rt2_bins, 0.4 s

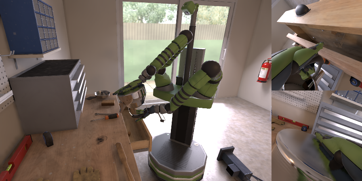R 573 -221 143, 29 1 -96, 61 -77 18, 31, tips 63 122 85, 27 162 112, 4 174 119. L 602 -182 66, 81 -56 18, 42 77 47, 0, tips 79 -110 90, 22 -37 67, 5 -40 62. Camera 1408 325 584, -80 -49 -35, -53 85 1

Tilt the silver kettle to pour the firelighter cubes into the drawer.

0 128 128 130 113 127 129 187 127 128 128 128 128 128 128 128 128 128 124 128 111 127 129 255 128 128 128 128 128 128 128 128 128
